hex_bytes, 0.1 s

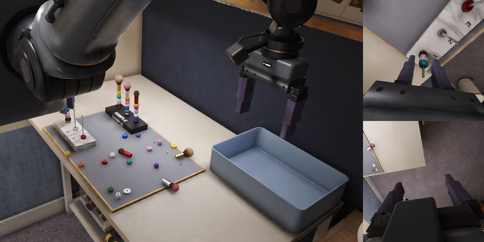R 176 306 573, 0 100 0, 63 0 -78, 94. L -405 691 1262, 0 100 0, -36 0 -93, 38. Base. Camera 792, 4 49 87, 100 -7 0

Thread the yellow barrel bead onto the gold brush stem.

8008008008008008000007FF801782800800800992800800800
